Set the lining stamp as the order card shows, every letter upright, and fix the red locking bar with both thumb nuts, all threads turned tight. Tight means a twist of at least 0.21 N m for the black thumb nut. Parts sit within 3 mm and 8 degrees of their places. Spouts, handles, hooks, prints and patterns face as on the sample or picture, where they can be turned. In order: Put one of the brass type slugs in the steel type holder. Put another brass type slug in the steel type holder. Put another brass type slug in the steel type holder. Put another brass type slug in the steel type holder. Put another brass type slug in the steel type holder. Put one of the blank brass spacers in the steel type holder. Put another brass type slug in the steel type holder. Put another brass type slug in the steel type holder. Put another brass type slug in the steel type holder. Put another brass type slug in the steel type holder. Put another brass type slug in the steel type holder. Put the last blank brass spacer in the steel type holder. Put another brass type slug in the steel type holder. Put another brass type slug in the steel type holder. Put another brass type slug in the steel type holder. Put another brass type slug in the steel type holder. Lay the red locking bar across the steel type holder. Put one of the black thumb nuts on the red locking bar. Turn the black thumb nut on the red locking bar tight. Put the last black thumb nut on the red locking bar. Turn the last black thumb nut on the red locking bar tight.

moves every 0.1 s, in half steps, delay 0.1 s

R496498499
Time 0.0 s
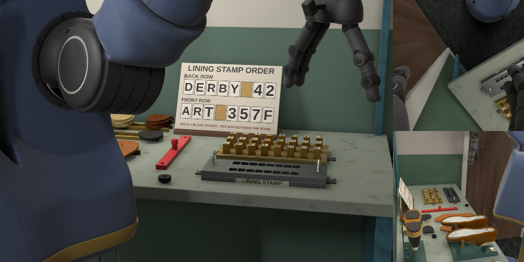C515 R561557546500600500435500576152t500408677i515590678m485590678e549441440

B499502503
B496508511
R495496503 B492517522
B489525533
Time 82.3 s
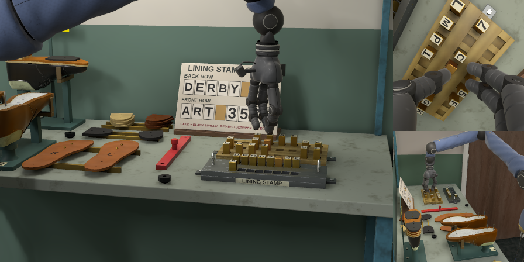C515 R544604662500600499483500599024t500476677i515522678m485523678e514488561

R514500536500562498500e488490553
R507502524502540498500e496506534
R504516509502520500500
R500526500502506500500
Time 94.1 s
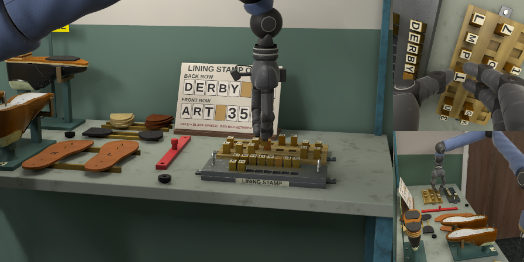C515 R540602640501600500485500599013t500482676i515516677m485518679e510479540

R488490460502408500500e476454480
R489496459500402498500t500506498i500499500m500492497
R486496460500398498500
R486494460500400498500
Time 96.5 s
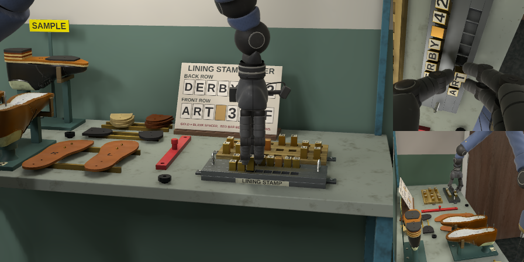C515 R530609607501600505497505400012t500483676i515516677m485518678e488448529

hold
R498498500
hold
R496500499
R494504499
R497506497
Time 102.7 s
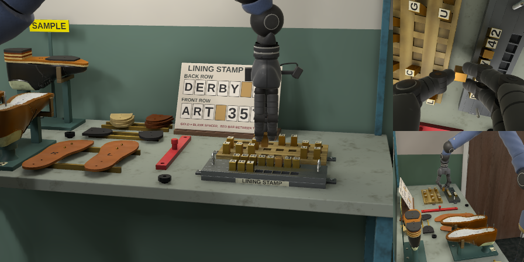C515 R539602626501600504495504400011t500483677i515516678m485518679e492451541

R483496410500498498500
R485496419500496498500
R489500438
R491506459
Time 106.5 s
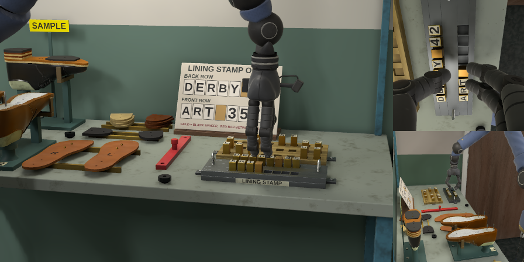C515 R539604610500600500455500411024t500476677i515522678m485522678e492452531

R538498531500602500500
R538496531500602500500
R538496531500604498500
R540498532500606498500
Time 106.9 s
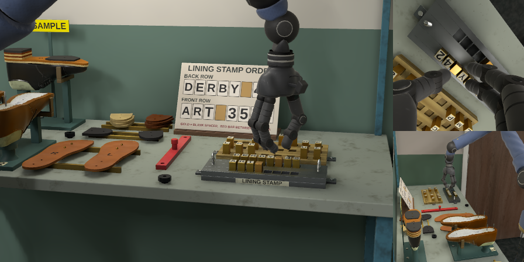C515 R548604617500600500405500469024t500476677i515522678m485522678e501464531

R540498532500608500500e539560519
R540496532500608500500
R542496532500608498500
R540498532500606498500
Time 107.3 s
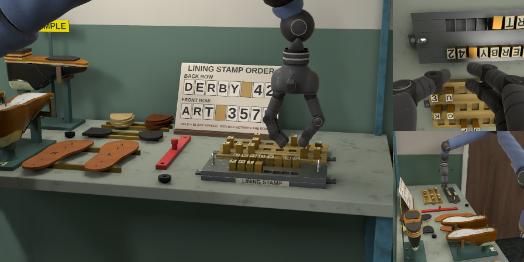C515 R558604625500600500413500549024t500476677i515522678m485522678e509476533

R540498532500608500500
R540498532500606500500
R538498531498602500500
R535496528498596500500e524556540
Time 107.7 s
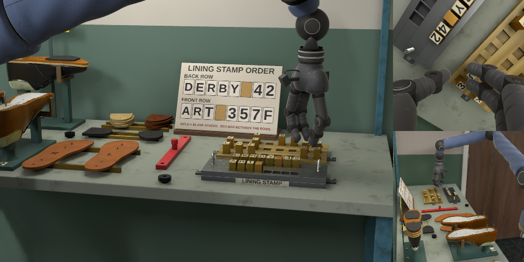C515 R567604632499600500476500597024t500476677i515522678m485522678e515490539

R526500520500574498500e510522537
R518504512500550498500e496488536
R507512506500526498500e493480533
R502522502e499498522
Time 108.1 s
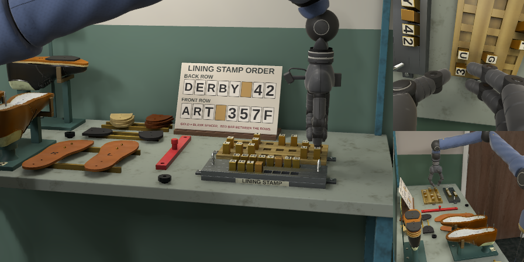C515 R572606636500600499517501599024t500476677i515522678m485522678e515489546

R498526500e506516510
R498522498
R498512498
hold
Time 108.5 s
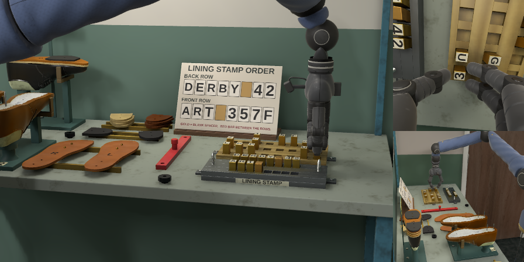C515 R572612636500600500517500599024t500476677i515522678m485522678e516491546

hold
hold
hold
R498498498500494500500t500506500i500496501m500496501
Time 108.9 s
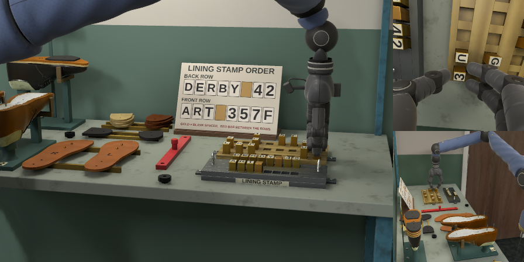C515 R572612636500600500517500599024t500476677i515522678m485522678e516491546

R496500499500488500500
R496498499500486500500i500496500m500496500
R497498497500488500500t500501500m500494500
R498498498500492500500t500502499i500498499m500498499
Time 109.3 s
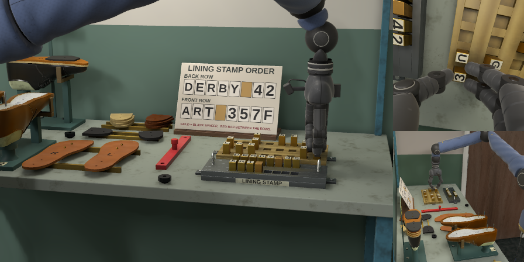C515 R572612636500600500508500600016t500481677i515519678m485519679e516490547

Rt500505498i500496499m500496499
Rt500506498
R497496497
R497490497m500496498
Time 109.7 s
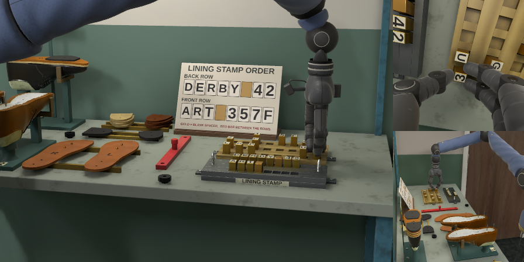C515 R572612636500600500506500600013t500483676i515517678m485519679e516490547

R498480498m500495498
R498466500m500494498
R495454497500496498500t500502500m500496499
R486452489500472498500
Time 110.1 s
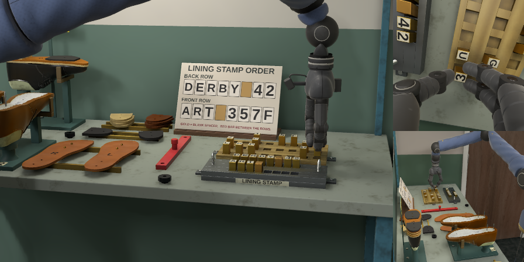C515 R572607636500600500505500600012t500483676i515516677m485519678e514487546

R478456481502446500500t500503499
R470472471502422500500t500504498m500495498e478452487
R465488465500402500500i500498499m500494498e472448486
R461496463500396498500t500505498e472450488
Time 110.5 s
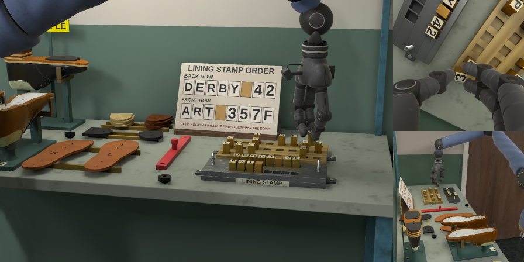C515 R566601630500600501451500587012t500483676i515515677m485519678e508475542

R463496463502394498500m500493498e471450485
R464494461502394498500
R462496461500396498500t500505498i500498500
R461496463500396498500
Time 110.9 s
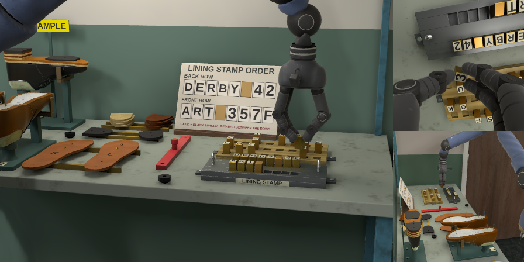C515 R558602622501600502403500524011t500483676i515514677m485519678e500462538

R461494463500394498500
R461494463501394496500
R461494463501396496500
R463496463501398496500t500506498m500492497e464456513
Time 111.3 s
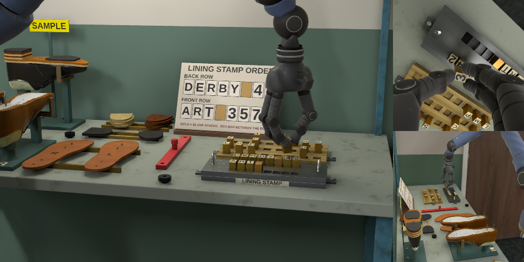C515 R550601615501600503415503447010t500483676i515513677m485519679e491450537

R465496465501400496500
R465496465501404496500
R468496468500410498500
R475500474500430498500e496498489
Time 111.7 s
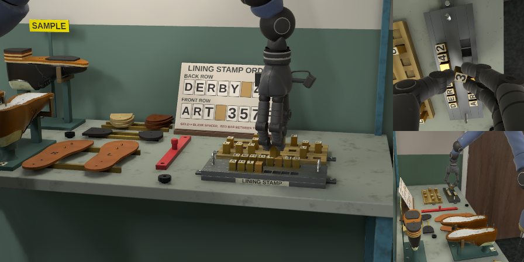C515 R542602608501600504473505404010t500484676i515513677m485519678e483440540

R482504482500454498500e514516474
R488516489500476500500
R492524498
R496522501
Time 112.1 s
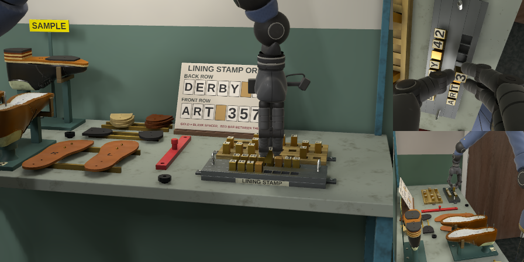C515 R540606606501600505495505400010t500484676i515513677m485519678e485443537

R498516500
R497508497
R497502497
hold
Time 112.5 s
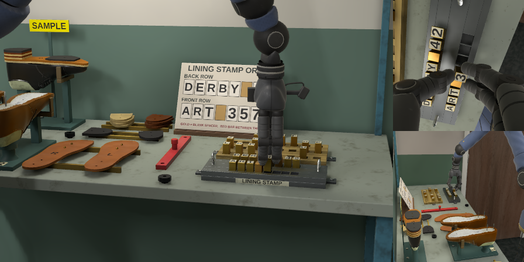C515 R539609605501600505495505400010t500484676i515513677m485519678e486444537

hold
hold
R498498498500496498500
R498500498500492498500
R498502500
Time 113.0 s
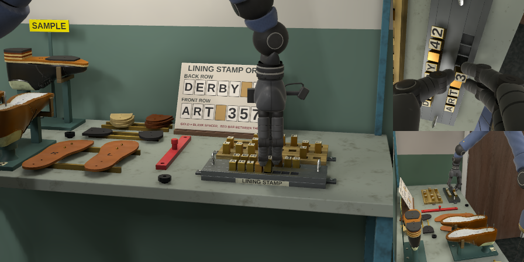C515 R540609605501600505498505400010t500484676i515513677m485519678e486444537

R496504499
R496504499
R498506498
R498506498
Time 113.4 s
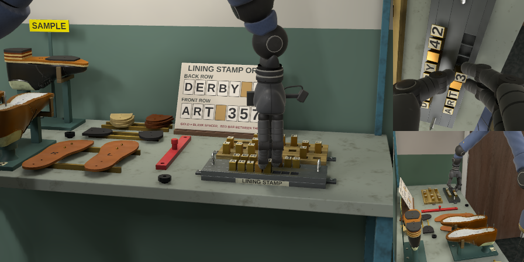C515 R539611606501600505498505400010t500484676i515513677m485519678e487445538

R498506498
hold
R497498497
Rt500505498i500498499
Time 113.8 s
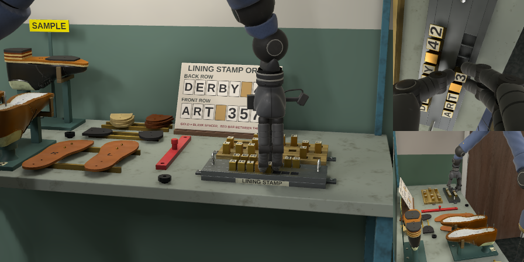C515 R539612606501600505498505400010t500483676i515513677m485519678e488446538

hold
R498498498t500504499i500499499m500494498
Rt500502499i500500501m500498499
R498498498500498500500t500499500i500501501m500501500
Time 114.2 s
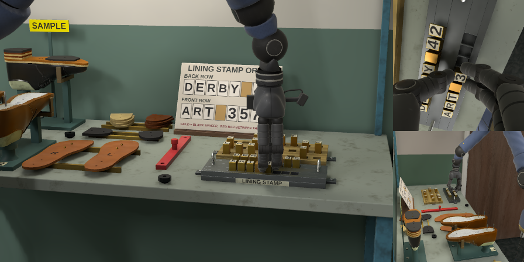C515 R539612606501600505498505400010t500483677i515512676m485519678e488446538

Rt500498500i500503501m500502500
R498496498t500497500i500504500m500504500
R498488500496502501500t500496500i500506500m500505500
R498480500491502502500m500503500
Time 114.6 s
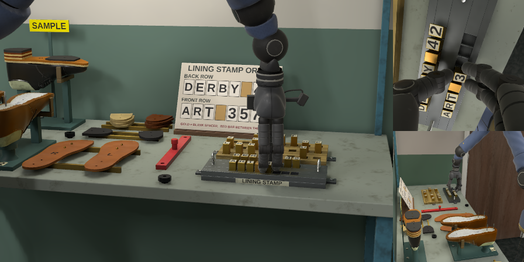C515 R539612605501600504498504400017t500479677i515516677m485522678e488446539

R498470502491500502500m500501500
R500464502t500499500i500503500m500499500
R503468521500502500500t500499500
R508478545i500503501
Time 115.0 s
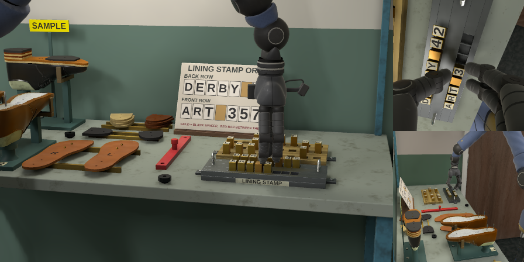C515 R540606608500600500498500400022t500477677i515520677m485523678e485443542

R515490571500504500500t500499500
R520496586500508500500
R520498595500508500500
R520496595500506498500
